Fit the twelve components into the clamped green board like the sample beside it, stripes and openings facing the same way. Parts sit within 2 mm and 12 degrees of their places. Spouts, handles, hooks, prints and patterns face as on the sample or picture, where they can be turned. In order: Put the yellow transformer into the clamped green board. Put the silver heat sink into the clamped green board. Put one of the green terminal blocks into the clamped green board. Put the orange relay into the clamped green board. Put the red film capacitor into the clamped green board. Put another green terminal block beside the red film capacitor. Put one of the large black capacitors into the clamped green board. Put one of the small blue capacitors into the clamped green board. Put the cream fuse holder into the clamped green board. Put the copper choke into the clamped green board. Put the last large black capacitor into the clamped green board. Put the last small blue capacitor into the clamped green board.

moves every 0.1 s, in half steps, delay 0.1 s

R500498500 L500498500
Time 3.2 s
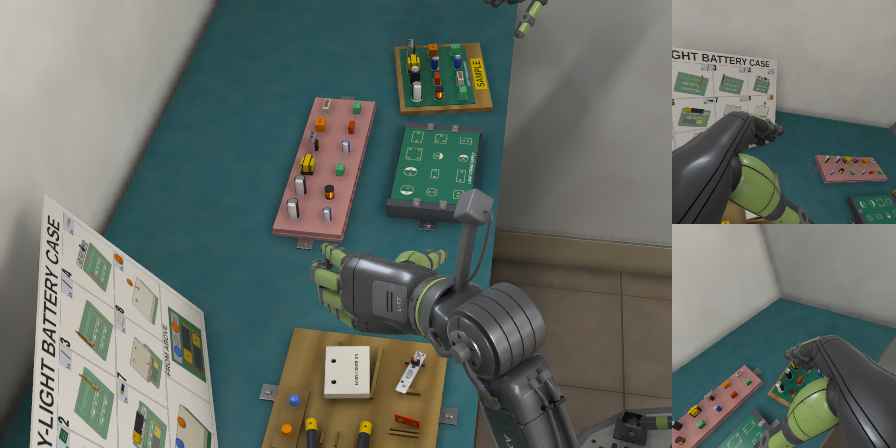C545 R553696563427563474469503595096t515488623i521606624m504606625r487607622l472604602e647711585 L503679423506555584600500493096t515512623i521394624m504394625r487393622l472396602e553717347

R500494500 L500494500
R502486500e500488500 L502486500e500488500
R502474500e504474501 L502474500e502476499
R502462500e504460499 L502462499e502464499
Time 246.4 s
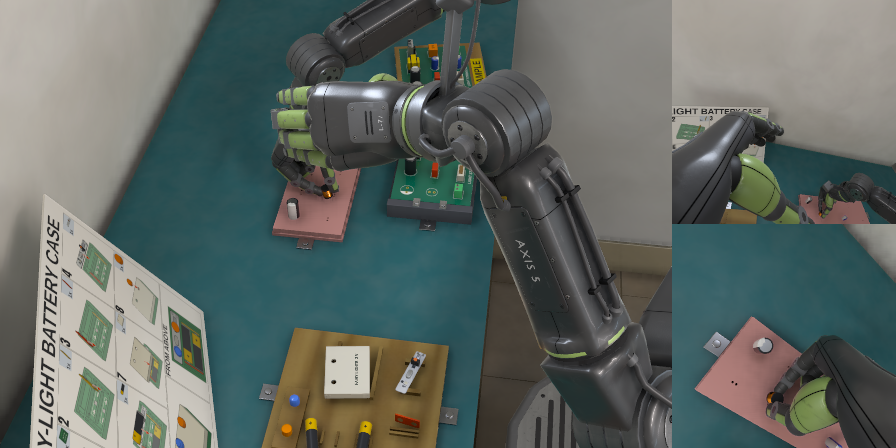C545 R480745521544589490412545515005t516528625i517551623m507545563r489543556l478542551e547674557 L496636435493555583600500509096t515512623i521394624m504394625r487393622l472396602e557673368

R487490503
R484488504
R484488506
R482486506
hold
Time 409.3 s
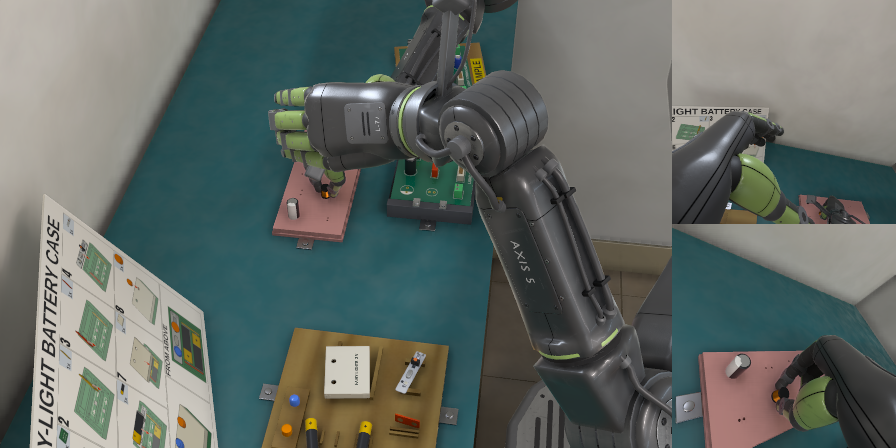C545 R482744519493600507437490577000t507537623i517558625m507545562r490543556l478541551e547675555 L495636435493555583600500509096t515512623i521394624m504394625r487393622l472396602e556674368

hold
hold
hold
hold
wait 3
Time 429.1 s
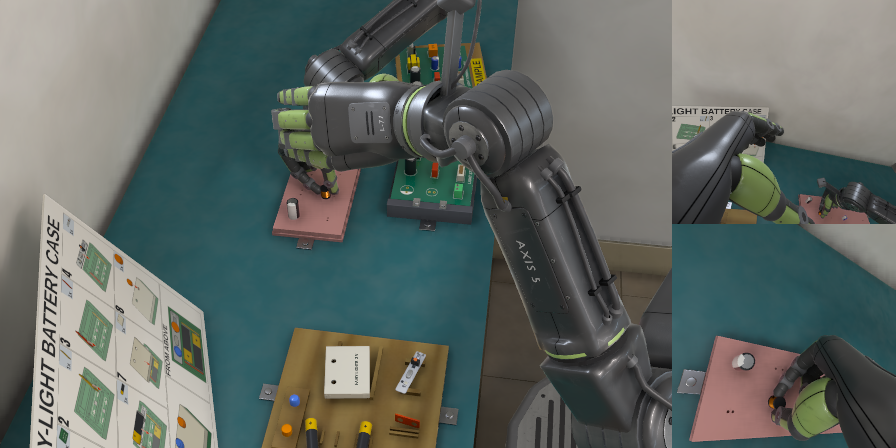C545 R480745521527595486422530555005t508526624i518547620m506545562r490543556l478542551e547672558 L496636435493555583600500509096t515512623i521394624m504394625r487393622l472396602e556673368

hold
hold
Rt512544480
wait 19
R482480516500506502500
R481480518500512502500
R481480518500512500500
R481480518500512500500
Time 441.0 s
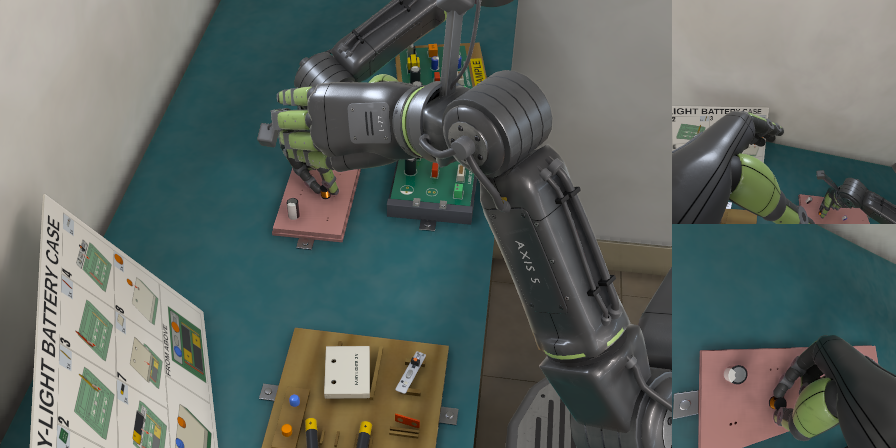C545 R480745521526594480438533571005t505526624i518547619m506545562r490543556l478542551e546672554 L496636435493555583600500509096t515512623i521394624m504394625r487393622l472396602e556673368

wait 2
R481480518500506502500
R481482518500510500500
R481482518500512500500
R481482518500512500500
hold
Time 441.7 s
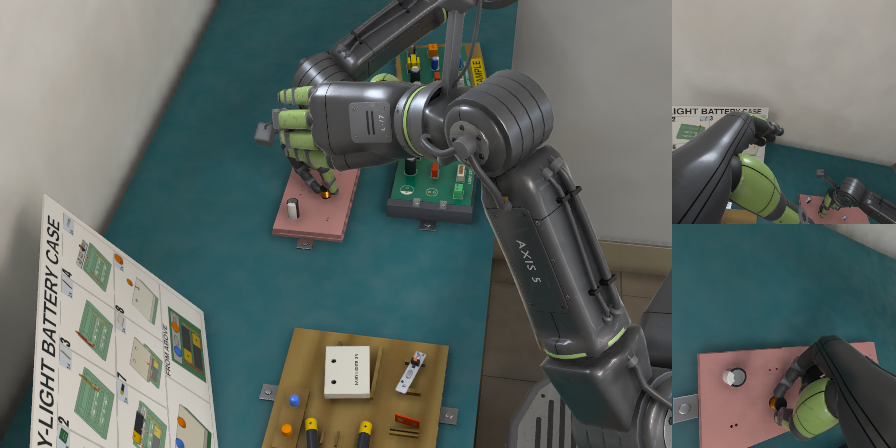C545 R480745521526594479441533574005t504526624i518546619m506545562r490543556l478542551e546673552 L496636435493555583600500509096t515512623i521394624m504394625r487393622l472396602e556673368

R481480518500506500500t515543481
hold
hold
hold
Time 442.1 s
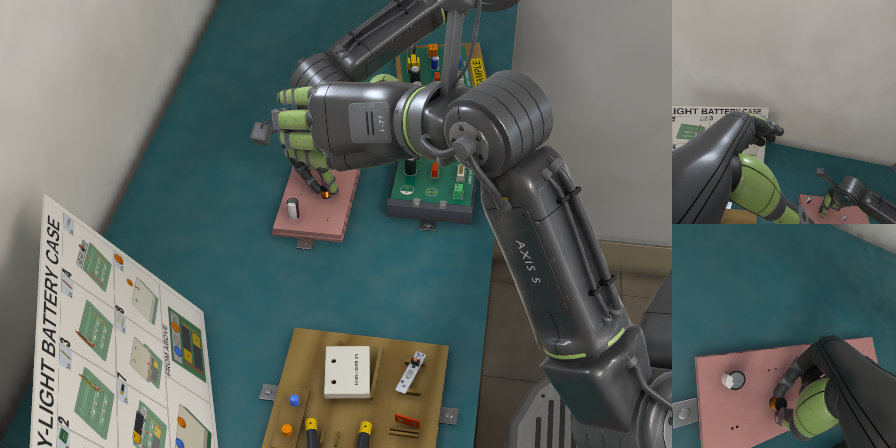C545 R480745522526594478444533576004t504526623i518546619m506545562r490543556l478542551e546673551 L496636435493555583600500509096t515512623i521394624m504394625r487393622l472396602e556673368

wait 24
R481482518500506500500
R483482518500512500500
R483482518500514498500
R483482518500514498500
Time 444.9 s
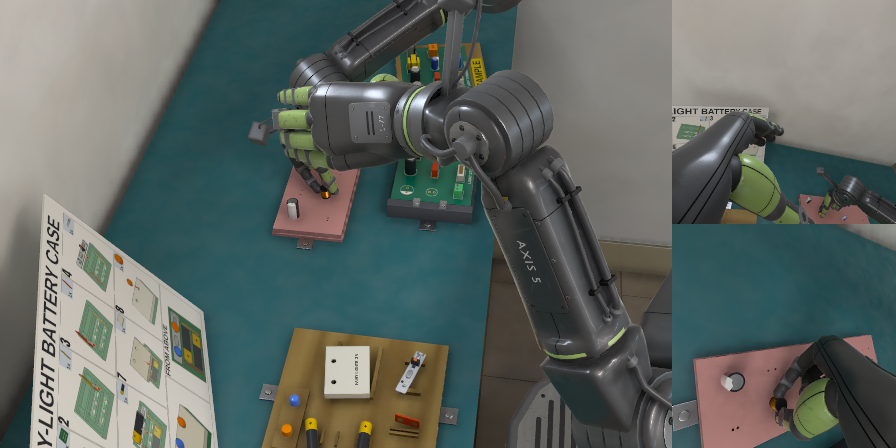C545 R480745522526594477447533578004t503526623i519546619m506545562r490543556l478542551e546673551 L496636435493555583600500509096t515512623i521394624m504394625r487393622l472396602e556673368

hold
hold
hold
hold
hold
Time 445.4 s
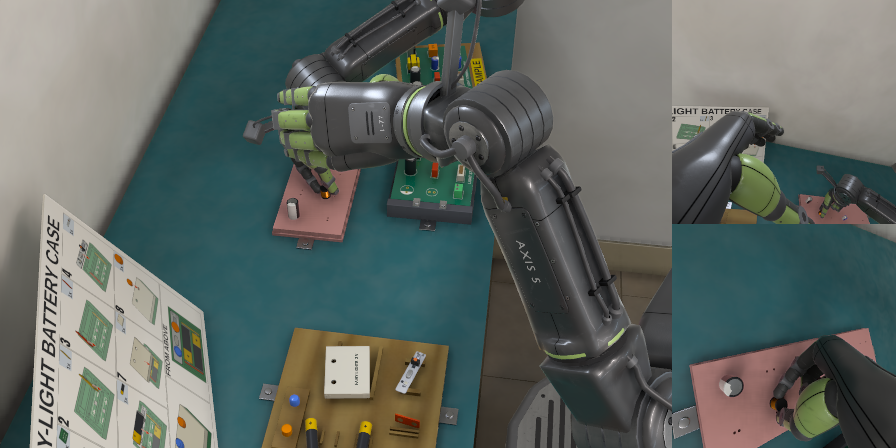C545 R480745522526594476452534581004t502527623i519546619m506545562r490543556l478542551e546673549 L496636435493555583600500509096t515512623i521394624m504394625r487393622l472396602e556673368

hold
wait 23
R483480518498506500500
R483482518499510498500
R483482518500512498500
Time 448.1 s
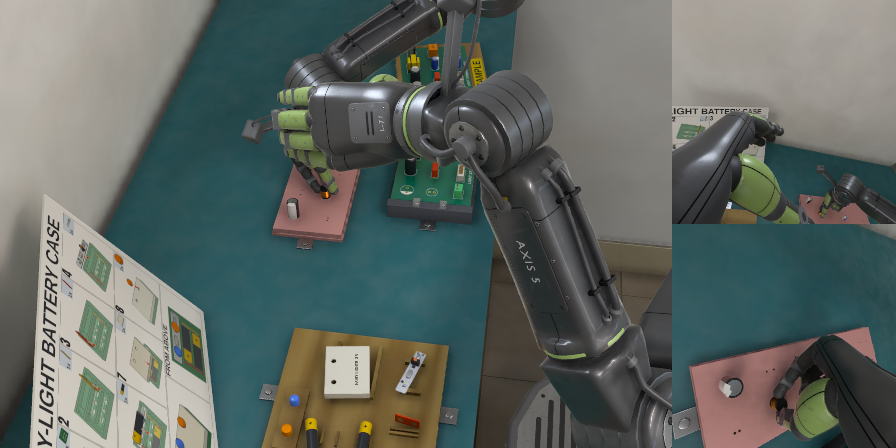C545 R480745522526593475453535581004t502527623i519546619m506545562r490543556l478542551e545673549 L496636435493555583600500509096t515512623i521394624m504394625r487393622l472396602e556673368

R483480518500512498500
hold
hold
hold
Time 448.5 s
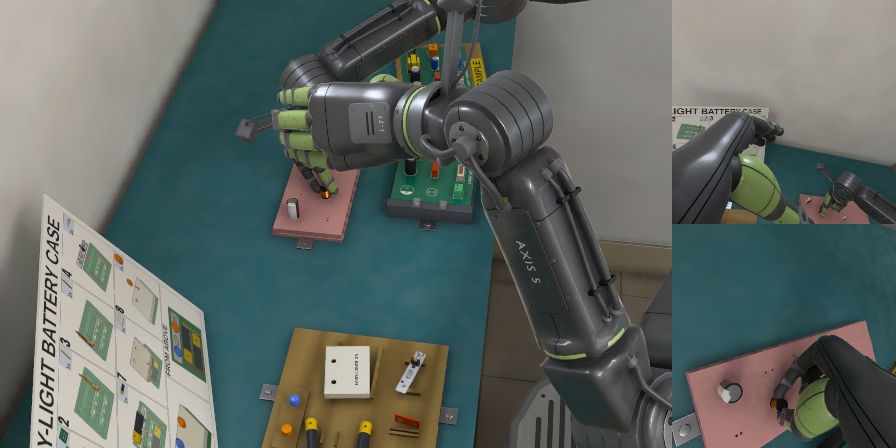C545 R480745522527593474458535584004t501527623i519546619m506545562r490543556l478542551e545674546 L496636435493555583600500509096t515512623i521394624m504394625r487393622l472396602e556673368

hold
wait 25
R484482517498502500500
R484482517499502498500
hold
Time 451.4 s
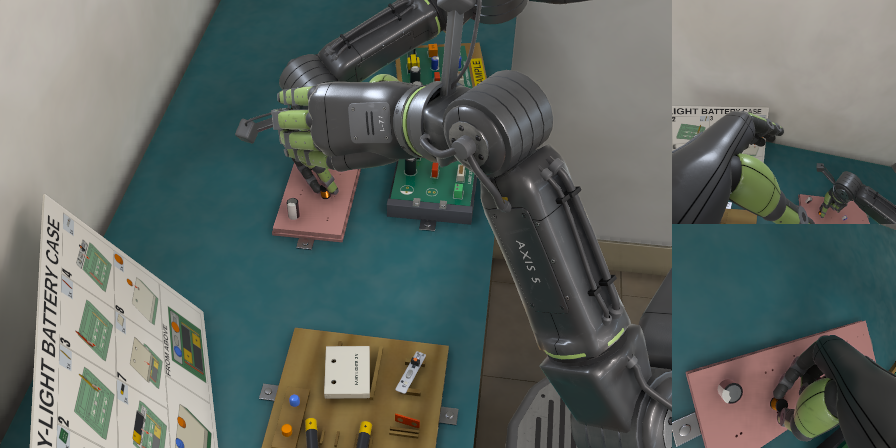C545 R480745522527593474458535584004t501527623i519546619m506545562r490543556l478542551e545674545 L496636435493555583600500509096t515512623i521394624m504394625r487393622l472396602e556673368

R482482514
R482482514498502500500
R484482517
hold
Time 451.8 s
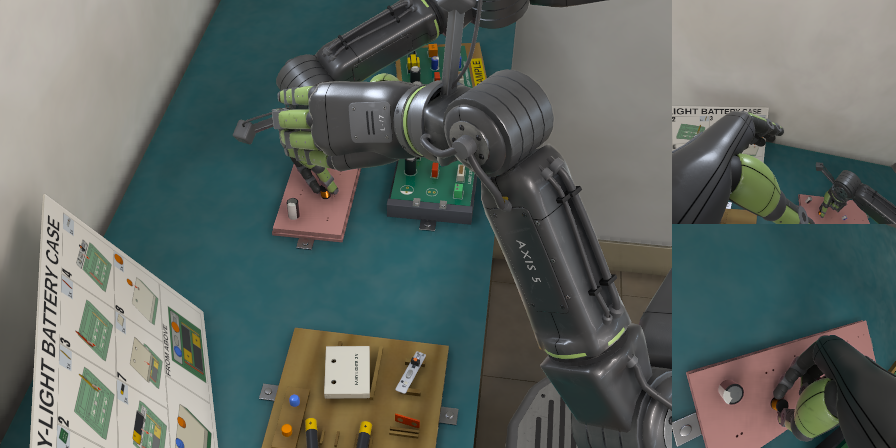C545 R479745522528592474459536584003t500527623i519545619m506545562r490543556l478542551e545675543 L496636435493555583600500509096t515512623i521394624m504394625r487393622l472396602e556673368

hold
hold
hold
hold
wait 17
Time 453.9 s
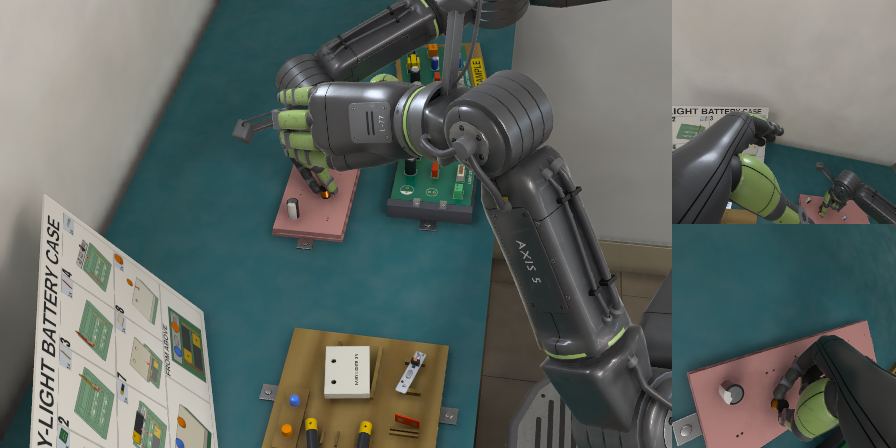C545 R479745522528592473459537584003t499527623i519545618m506545562r490543556l478542551e545675543 L496636435493555583600500509096t515512623i521394624m504394625r487393622l472396602e556673368

R485482517
hold
R485482517500502500500
hold
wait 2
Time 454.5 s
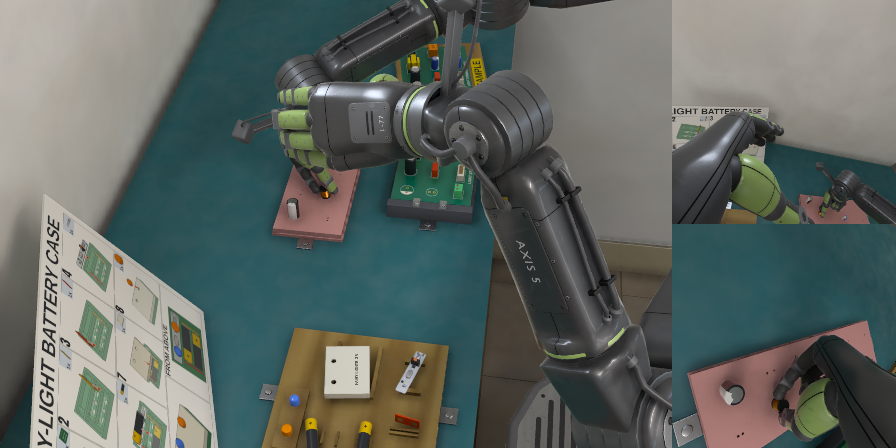C545 R479745522529592474459537584003t499527622i519544618m506545562r490543556l478542551e545675543 L496636435493555583600500509096t515512623i521394624m504394625r487393622l472396602e556673368

R485484517
R484484517500500498500
hold
Ri502491494
R482484522500502502500t520539483i500502503
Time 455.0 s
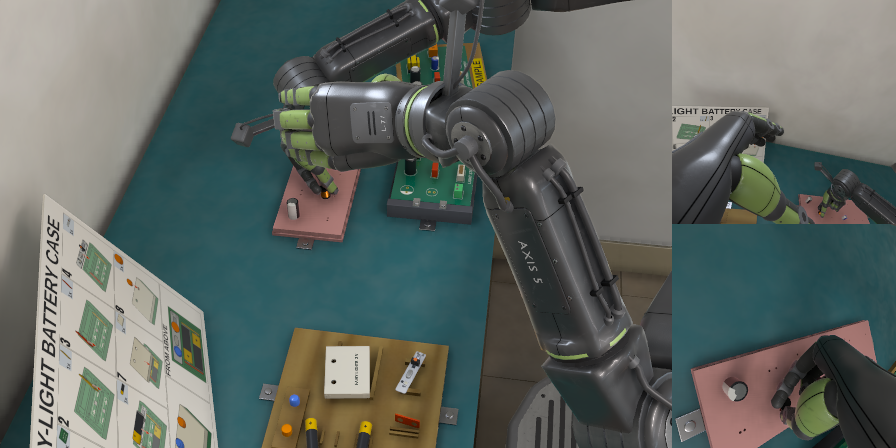C545 R480745521530592474459537583000t499531622i521531609m506545562r490543556l478542551e545675540 L497636434493554584600500509096t515512623i521394624m504394625r487393622l472396602e556673368

Ri499504504
hold
Ri500500499
hold
R497502503500500500500
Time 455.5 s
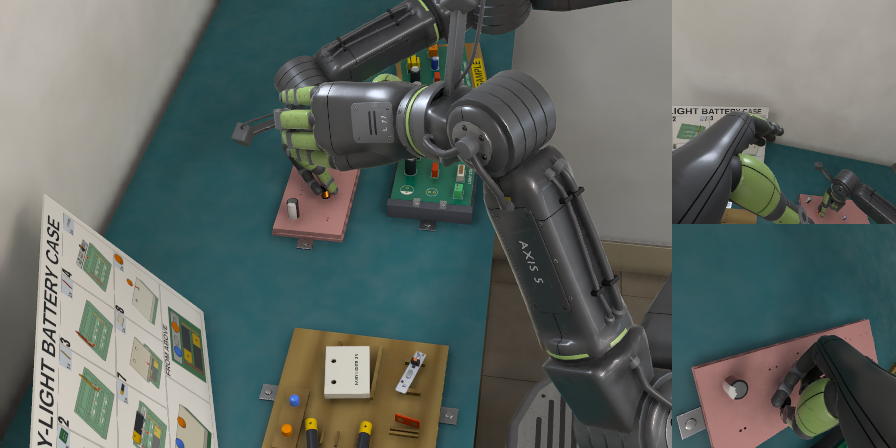C545 R480745520530591473459538583000t499532622i521534612m506545562r490543556l478542551e545675541 L497636435493555584600500509096t515512623i521394624m504394625r487393622l472396602e556673368

Ri500500501
Ri500501501
Rt518530486
R488500514
R490500514t517528488i499503502m500500501
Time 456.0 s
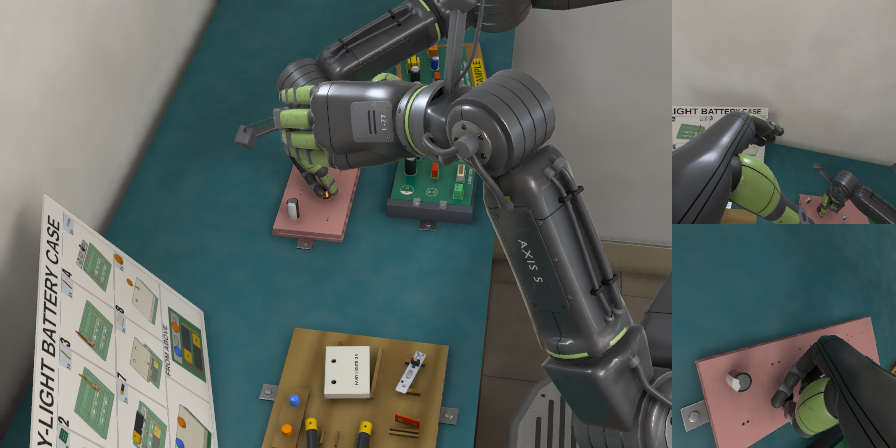C545 R481746519531591473459538583000t500539620i521532611m506545562r490543556l478542551e545675542 L496636435493555584600500509096t515512623i521394624m504394625r487393622l472396602e556673368

R495498513t514515495i497513508m500499504r500498502l501499502
R499496512t513495502i495530513m500499508r500498506l501499503
R503492511t511483504i495534514m500501508r500497508l501498507
R508488510t512481504i494540514m500499508r500499508l501498506e503502519
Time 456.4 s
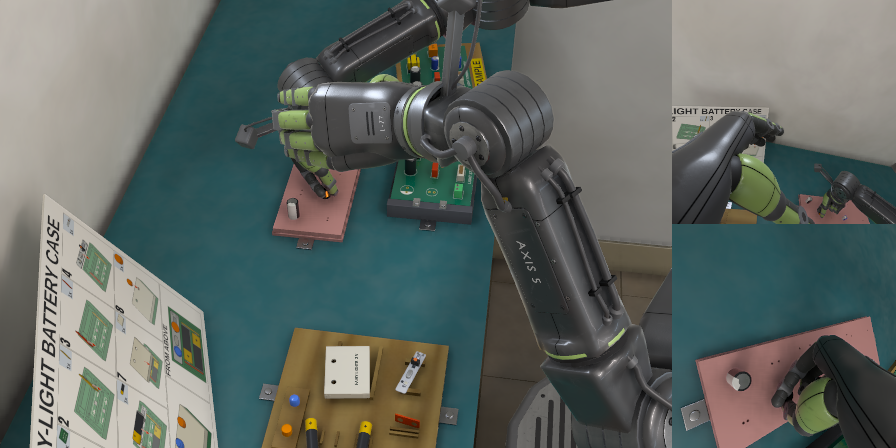C545 R481745519530591473459538583000t501538620i521534612m506544566r490541558l479541553e545675544 L496636435493555584600500509096t515512623i521394624m504394625r487393622l472396602e556673368

R513488514t510485502i495544509m500499505
R515488514t504494501i495541505r500500502l500500502
R512488509i497525501r500500501l500500501
Rt499501500l500500501
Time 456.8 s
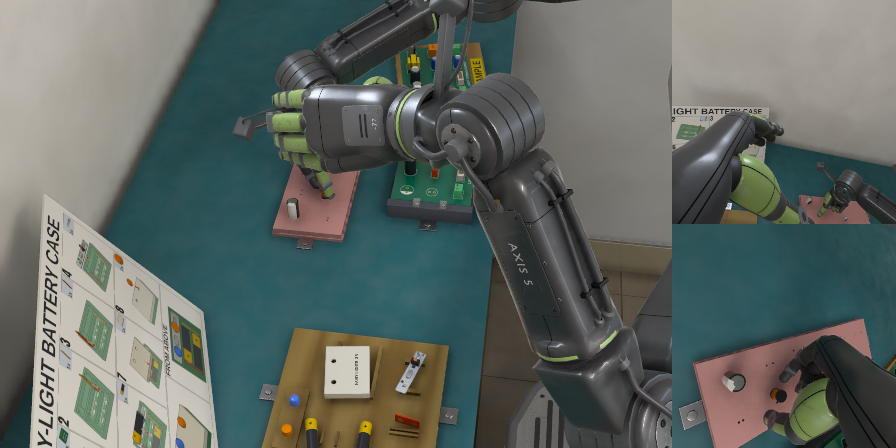C545 R481742520530592473459538583025t516519624i515576625m506543574r490540565l479539559e545674547 L495636435493555584600499509096t515512623i521394624m504394625r487393622l472396602e556673368

Ri499506499
Ri500501500
Ri501499500
Ri502496500
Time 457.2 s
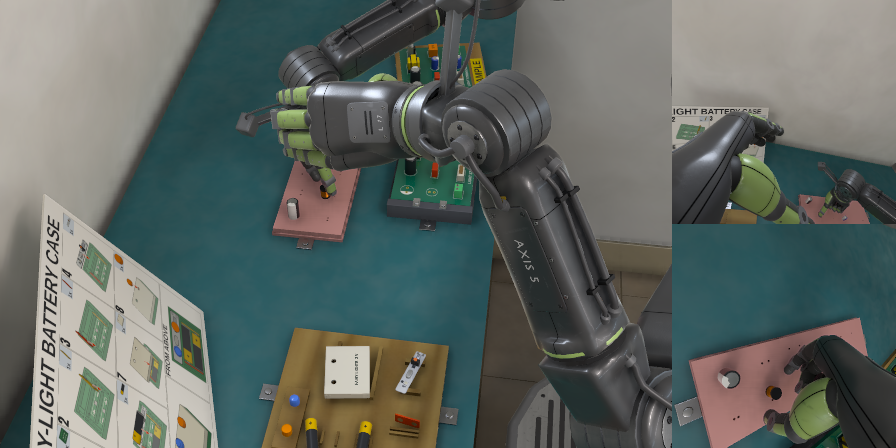C545 R482741520530592474459537583029t515520624i513585625m506543574r490540566l479539559e545673547 L496636435493555583600500509096t515512623i521394624m504394625r487393622l472396602e556673368

Ri502494500
R504504499498498500500i502493500
R504502499499490504500i501493501
R504498499500480508500i501494501
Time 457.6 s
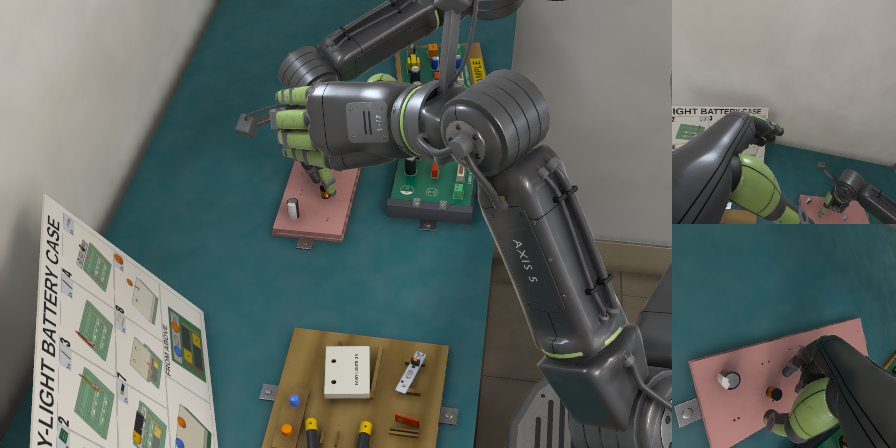C545 R481742520530592474459538583026t515520624i514579625m506543574r490540566l479539560e545674547 L496636435493555583600500509096t515512623i521394624m504394625r487393622l472396602e556673368

R504496499502466515500i501496500
R504494499503452519500
R506492500504442524500i500499500
R506492500506438526500i499500500e514484559
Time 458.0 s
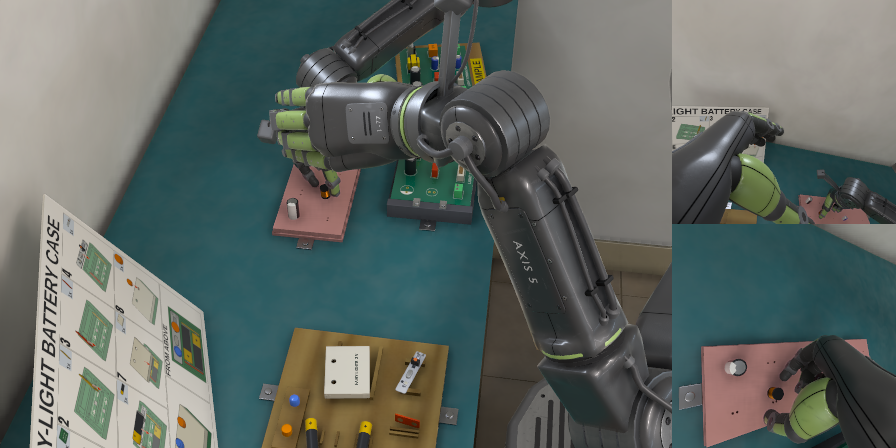C545 R482742520526595482437531571023t515520625i516573625m506543574r490540566l479539560e547673556 L496636435493555583600500509096t515512623i521394624m504394625r487393622l472396602e556673368

R505492497504438526500e517486556
R505492497504442524500e515490547
R504494499503452521500
R504494499502464515500
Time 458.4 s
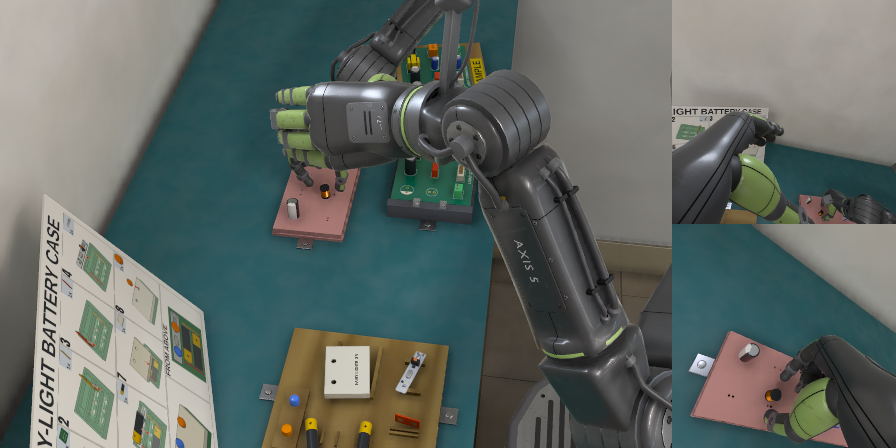C545 R482740520512599496408513536023t515520625i515573626m506543574r490540566l479539560e550670568 L496636435493555583600500509096t515512623i521394624m504394625r487393622l472396602e556673368

R504494501500480508500
R502496500499492504500
hold
hold
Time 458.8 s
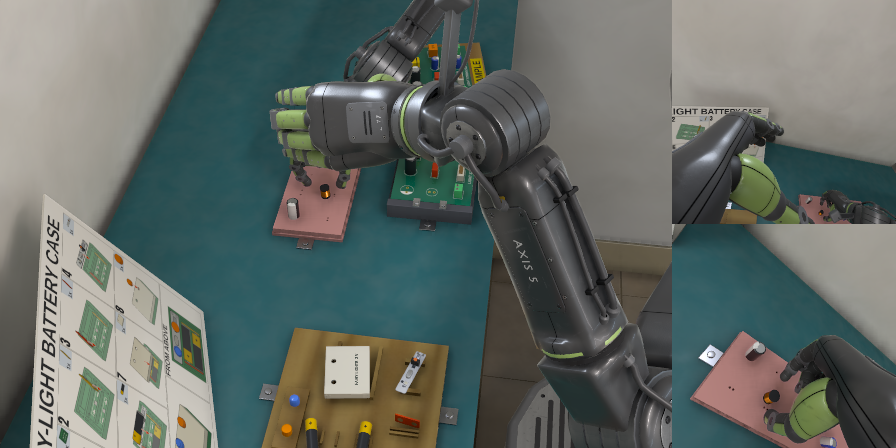C545 R482739520505600498402505519023t515520625i515573626m506543574r490540566l479539560e552669573 L496636435493555583600500509096t515512623i521394624m504394625r487393622l472396602e556674368

R503498503500500500500
hold
R501500502t500505500i500494500
R501504502
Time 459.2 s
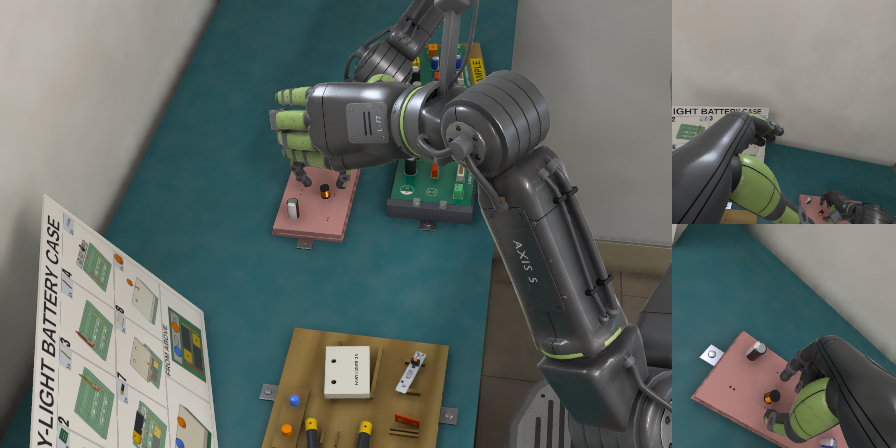C545 R482740520505600498402505518023t515520625i515573626m506543574r490540566l479539560e552669573 L496636435493555583600500509096t515512623i521394624m504394625r487393622l472396602e556674368

R501510502499500498500t500505500i500494500
R503514503t499505500i500494500
R503514503t499504500i500494500
R503512503t500505500i501494500
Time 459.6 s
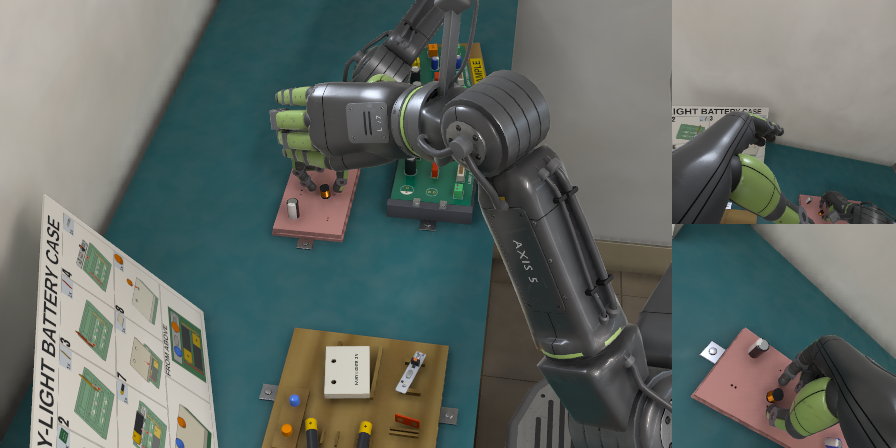C545 R482742520506600498402506518012t515527625i515565626m507543574r490540566l479539560e552671573 L496636435493555583600500509096t515512623i521394624m504394625r487393622l472396602e556674368

R502508500t500505500i501494500
Rt500505500i501494500
Rt500505500i500494500
Rt500501500i500496500
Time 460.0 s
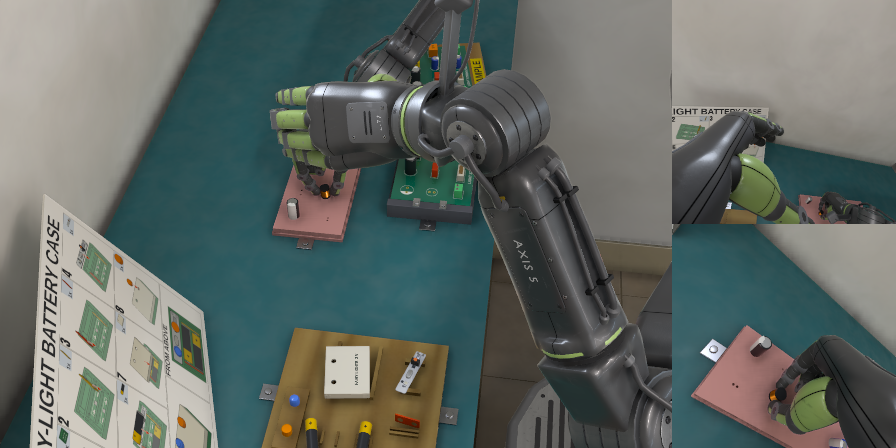C545 R482744520506600498402506519005t515531625i516559626m507543574r490540566l479539560e552672573 L496636435493555583600500509096t515512623i521394624m504394625r487393622l472396602e556674368

Rt502517494i503483493m500500498r500500499l500500499
R503500503t504531486i506469484m500500497r500500497l500500497
Rt506540478i509462475m500500497l501500497
Rt506539479m500500497r500500497
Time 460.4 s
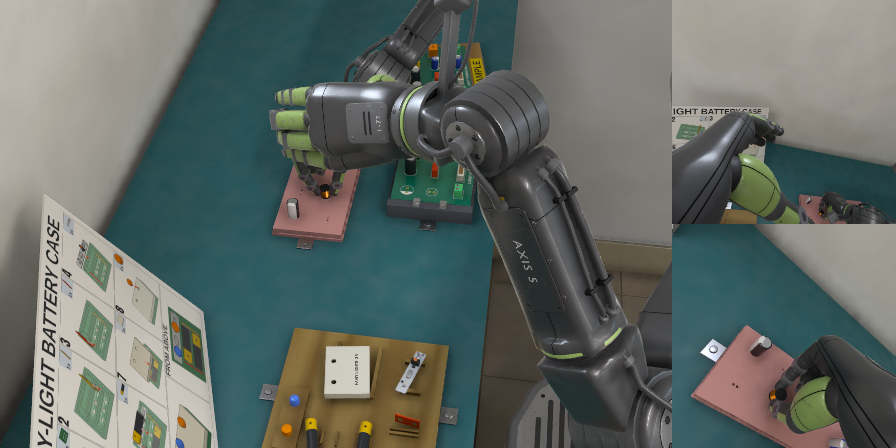C545 R482744520506600498402506518002t515533624i516557626m507543572r490540564l479539558e552672573 L495636435493555583600500509096t515512623i521394624m504394625r487393622l472396602e556674368

Rt506540479i508461476m500500497r500500497l501501498
Rm500500497l500500498
Rm500500497r500500497l500500498
Rm500500497r500500497l500500498
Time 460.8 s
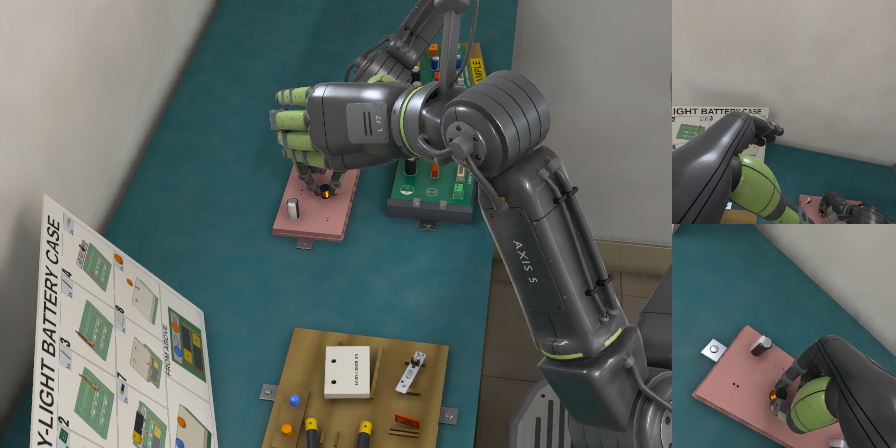C545 R482744520506600498402506518001t514534624i516557626m507543569r490540561l479539555e552672573 L496636435493555583600500509096t515512623i521394624m504394625r487393622l472396602e556674368

hold
R501498502500500498500t507539479m500500497r500501497l500501498
R499498504498500491500
R497498505497500487500
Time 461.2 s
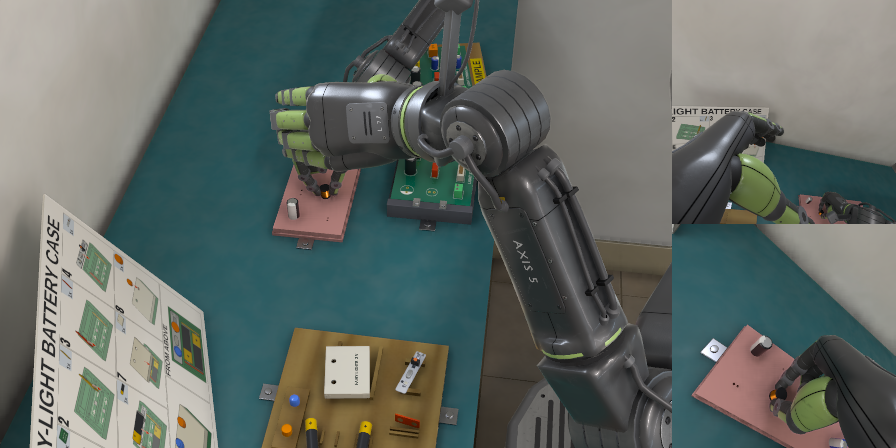C545 R482744520506600498402506518001t514534624i516557626m507544566r490540558l479540553e552672573 L496636435493555583600500509096t515512623i521394624m504394625r487393622l472396602e556674368

R495498505498500485500m500501498r499501499l500501499
R493498504498500485500
hold
Rt507542478i508464477r500502499l500501499
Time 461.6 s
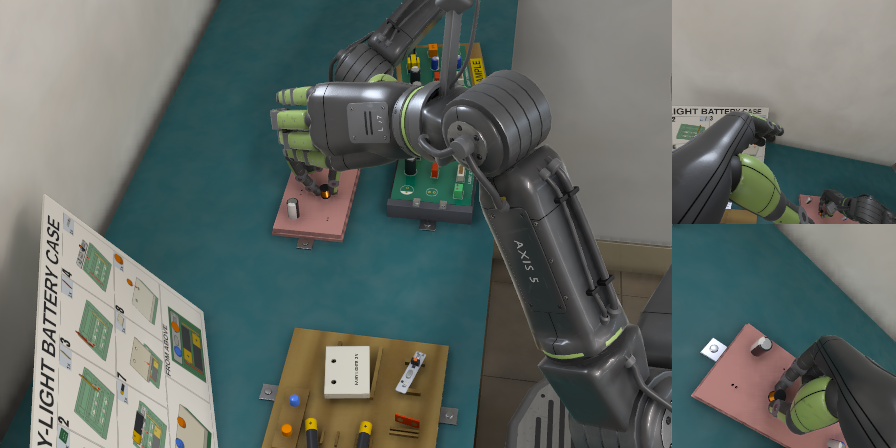C545 R481744520517598496403518518003t514532625i517554625m507545563r490542557l478541552e551672570 L496636435493555583600500509096t515512623i521394624m504394625r487393622l472396602e556674368

hold
hold
R497498505498500491500
R492498506498500485500e491496477
R490498506498502483500i508466479
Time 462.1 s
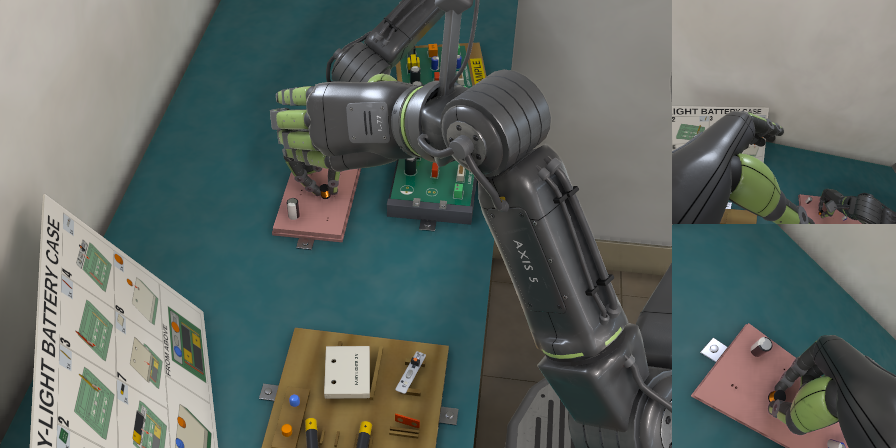C545 R481744520519598495404520518003t514531625i516554625m507545563r490543556l478542551e551672569 L496636435493555583600500509096t515512623i521394624m504394625r487393622l472396602e556674368

R490496506498500485500
R493496504498500491500t508545477i507468480
hold
Ri507470481
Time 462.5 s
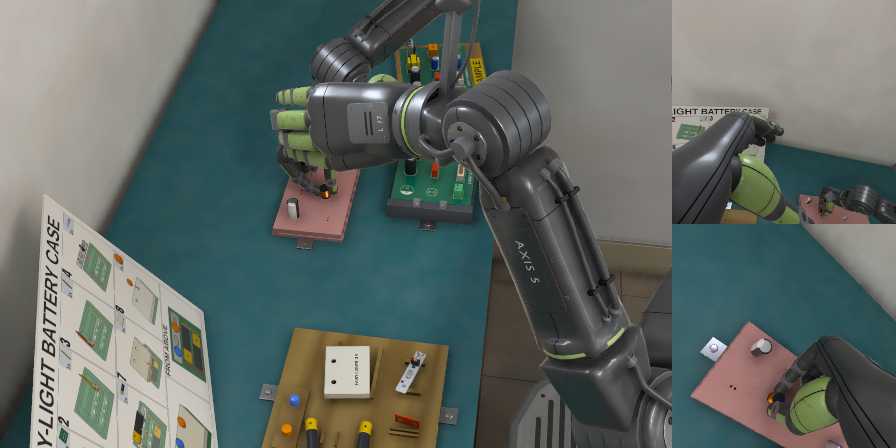C545 R480744520529596494406529517004t515529625i517551624m507545563r490543556l478542551e549672565 L496636435493555583600500509096t515512623i521394624m504394625r487393622l472396602e557673368

hold
hold
R495494505499500496500
R490494506498500493500
R488494505498502491500
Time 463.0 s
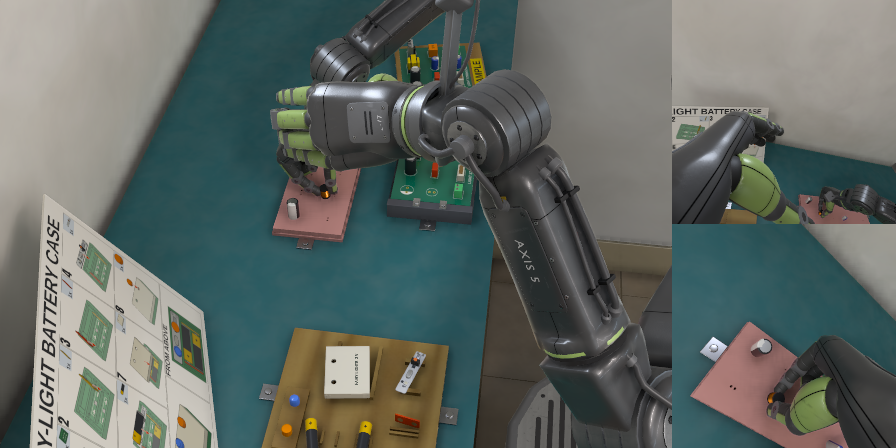C545 R480744520530595494406530517004t515528625i517551624m507545563r490543556l478542551e549672564 L496636435493555583600500509096t515512623i521394624m504394625r487393622l472396602e556673368

R488492505498502493500t507547476i506472483
R488492505499500496500
hold
hold
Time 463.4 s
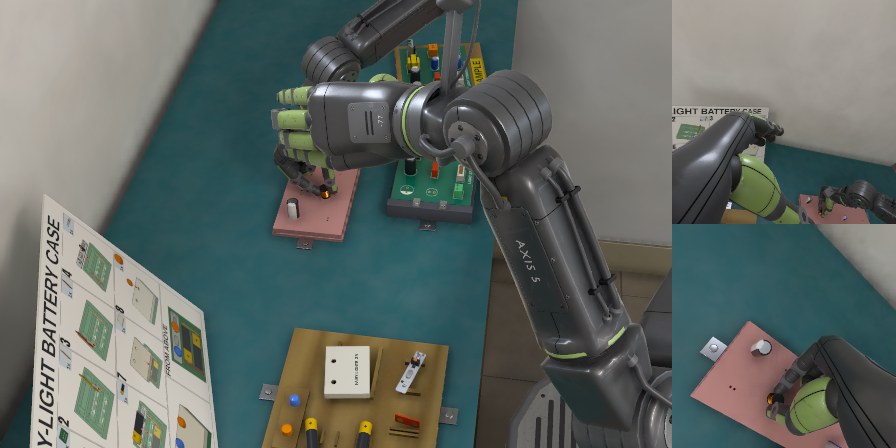C545 R480744521534594493408535517005t515527626i517550623m507545563r490543556l478542551e548673562 L496636435493555583600500509096t515512623i521394624m504394625r487393622l472396602e556673368

R488490507
R485488509
R484488508t508548475i506474484
R484486508t506548476i507469479
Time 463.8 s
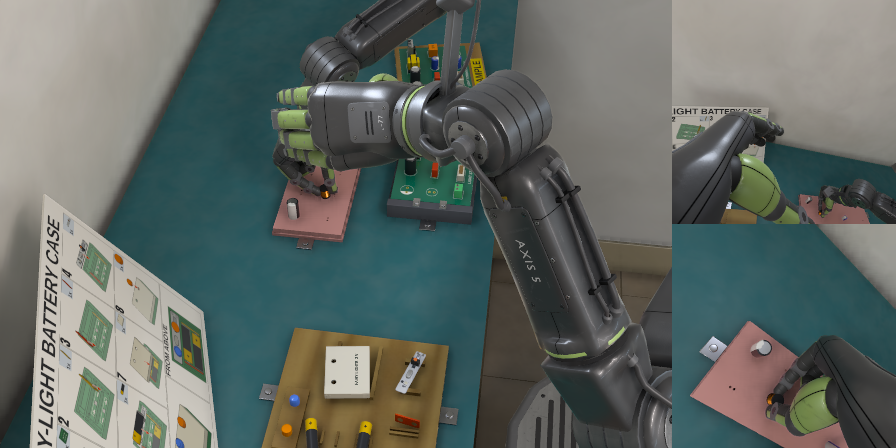C545 R479745521535594493408535517006t515526626i517550623m507545563r490543556l478542551e548673561 L496636435493555583600500509096t515512623i521394624m504394625r487393622l472396602e556673368

R484486508
R484486508500502502500
hold
hold
R484484508
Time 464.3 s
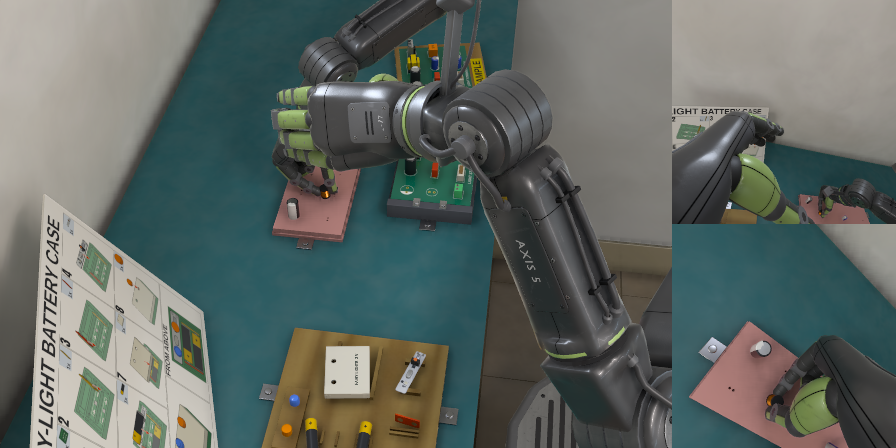C545 R479745521535594493408535517006t515525626i517548623m507545563r490543556l478542551e548674561 L496636435493555583600500509096t515512623i521394624m504394625r487393622l472396602e556673368

R481484510
hold
R481482510
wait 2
R479482509
hold
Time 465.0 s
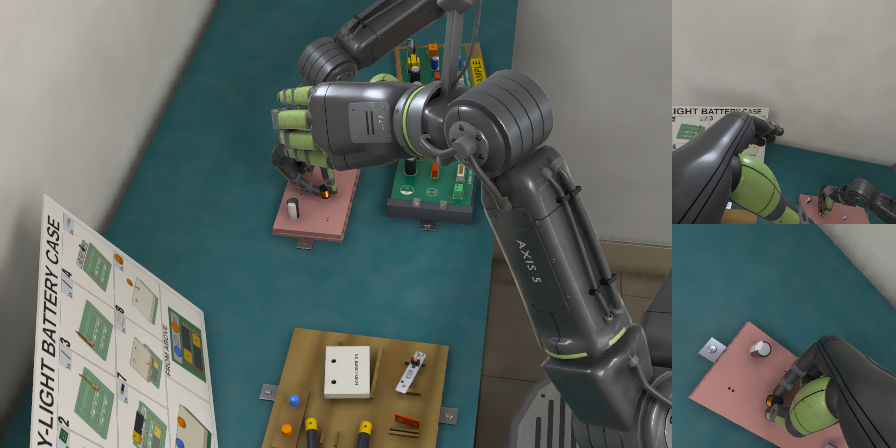C545 R479745521535593493408536517007t515525626i517548623m507545563r490543556l478542551e548674561 L496636435493555583600500509096t515512623i521394624m504394625r487393622l472396602e556673368

R479482509501502504500
R477482509
hold
hold
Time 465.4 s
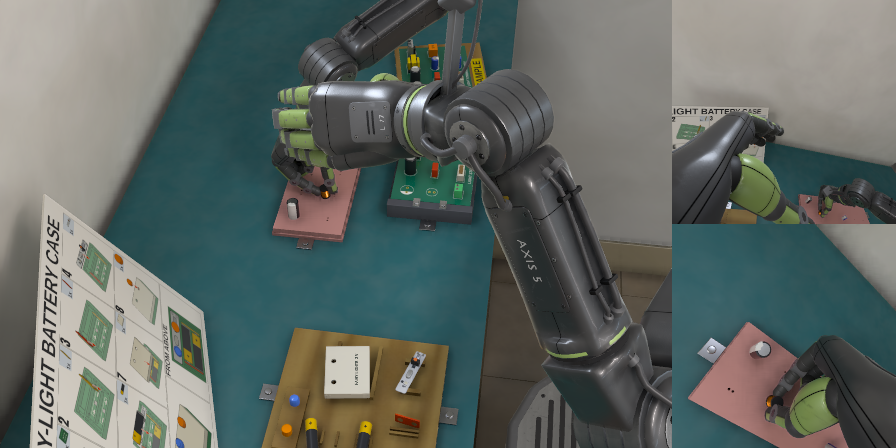C545 R479745521534594494408535517007t515524626i518547622m507545563r490543556l478542551e548674560 L496636435493555583600500509096t515512623i521394624m504394625r487393622l472396602e556673368

hold
hold
hold
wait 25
R479482509498502501500
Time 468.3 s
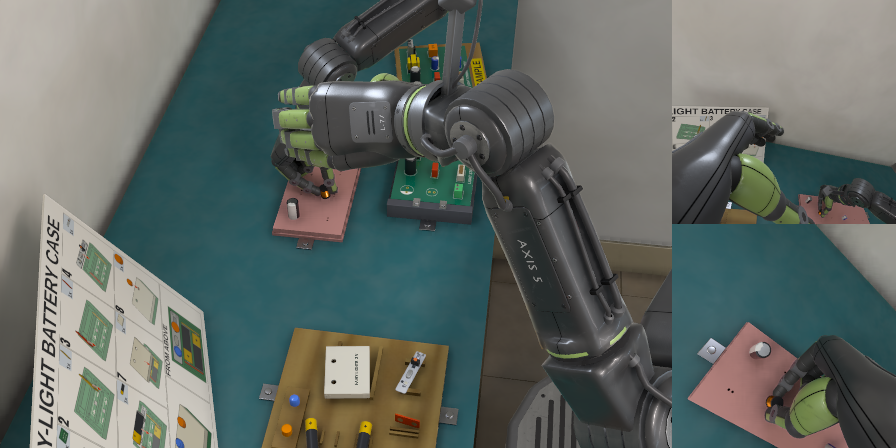C545 R479745521534594494408535517007t515524626i518547622m507545563r490543556l478542551e548674560 L496636435493555583600500509096t515512623i521394624m504394625r487393622l472396602e556673368

hold
hold
R479482509500500502500
hold
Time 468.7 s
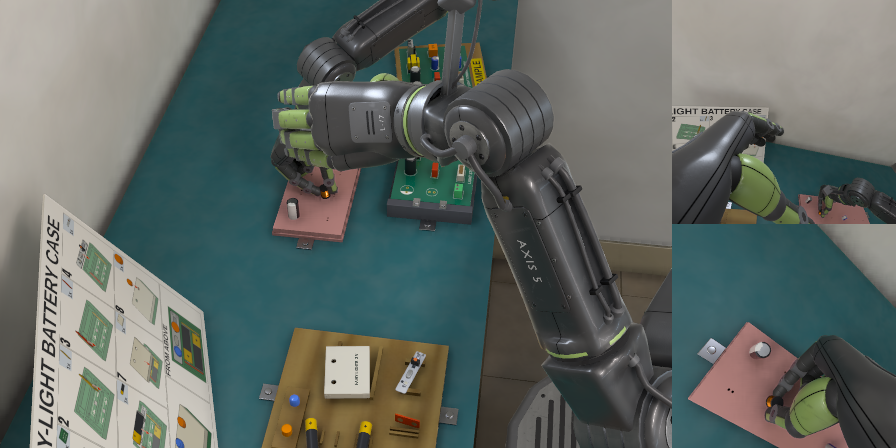C545 R479745521535593493408536517007t515524626i518547622m507545563r490543556l478542551e548674560 L496636435493555583600500509096t515512623i521394624m504394625r487393622l472396602e556673368

hold
hold
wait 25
R479482509500502502500
R477482509
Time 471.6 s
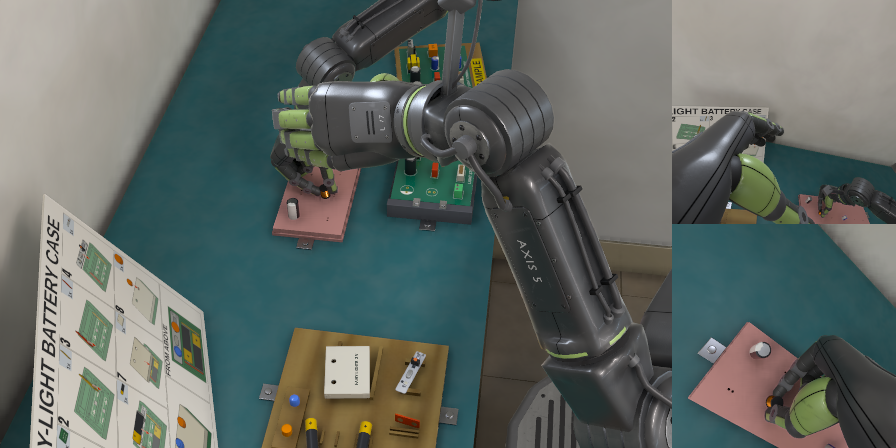C545 R479745521535593493408536516007t515524626i518547622m507545563r490543556l478542551e548674560 L496636435493555583600500509096t515512623i521394624m504394625r487393622l472396602e556673368

hold
R477482509500502502500
hold
hold
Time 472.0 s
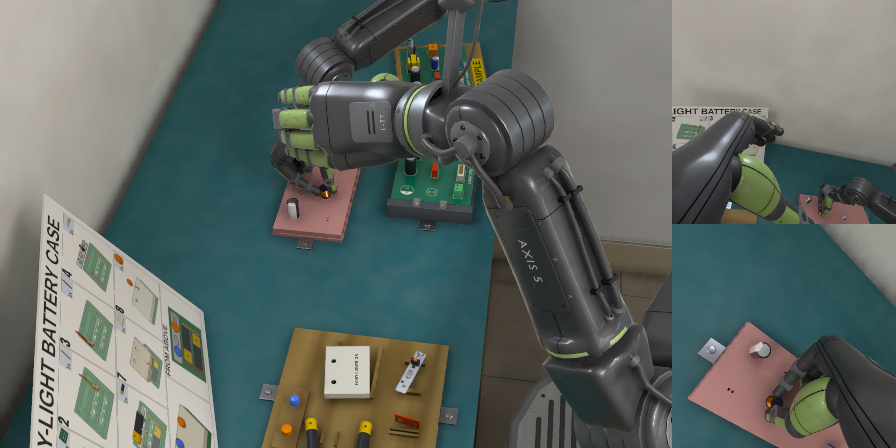C545 R479745521536593493409537517007t515523626i518547622m507545563r490543556l478542551e548674559 L496636435493555583600500509096t515512623i521394624m504394625r487393622l472396602e556673368

hold
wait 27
R477480509498502501500
hold
hold
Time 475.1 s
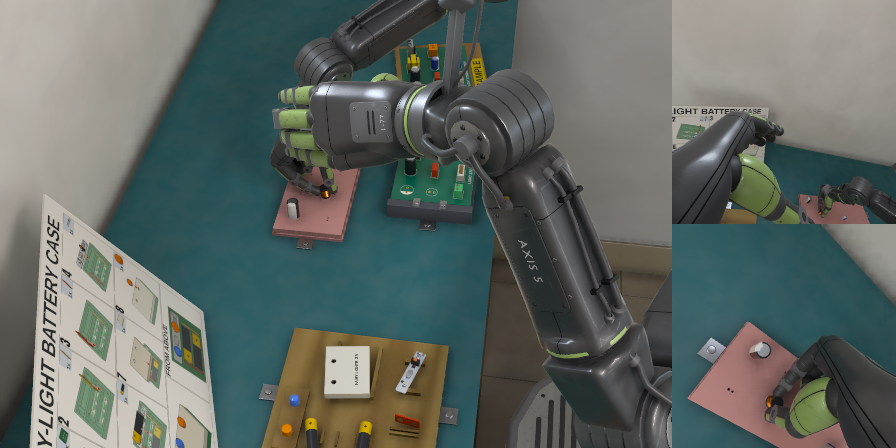C545 R479745521537593493409538517007t515523626i518547622m507545563r490543556l478542551e548674559 L496636435493555583600500509096t515512623i521394624m504394625r487393622l472396602e556673368

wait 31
R477480511
hold
hold
hold
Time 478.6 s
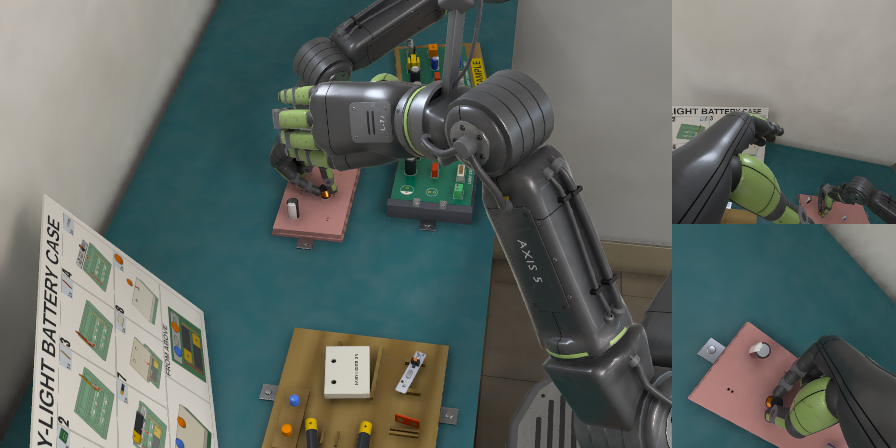C545 R479745521537593493409538517007t515523626i518546622m507545563r490543556l478542551e548674559 L496636435493555583600500509096t515512623i521394624m504394625r487393622l472396602e556673368

hold
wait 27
R475482510500500502500
hold
R472482512500502502500
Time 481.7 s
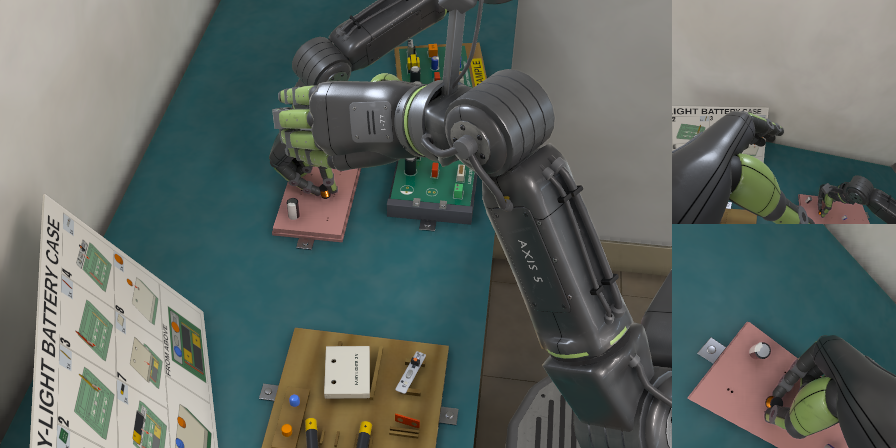C545 R479745521538592493409538516007t515523626i518546622m507545563r490543556l478542551e548674558 L496636435493555583600500509096t515512623i521394624m504394625r487393622l472396602e556673368

hold
hold
Ri506475482
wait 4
R472482512
hold
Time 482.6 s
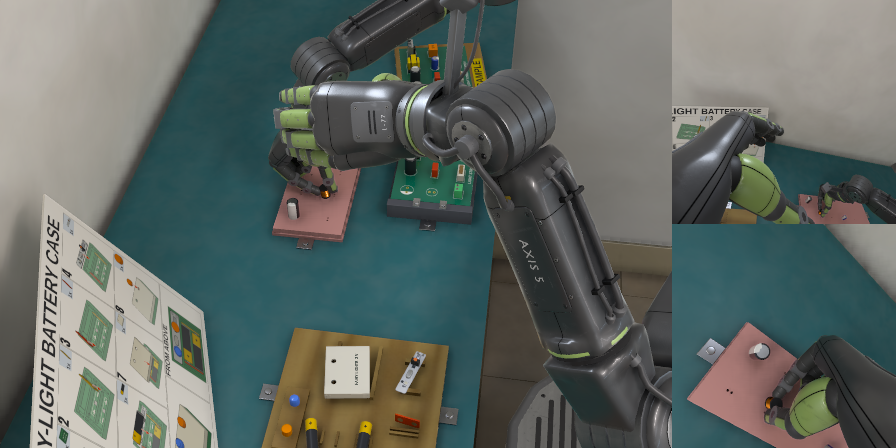C545 R478745521538592493409539517008t515522626i518545622m507545563r490543556l478542551e547675557 L497636435493555583600500509096t515512623i521394624m504394625r487393622l472396602e556673368

hold
hold
hold
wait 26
R472482512500502502500
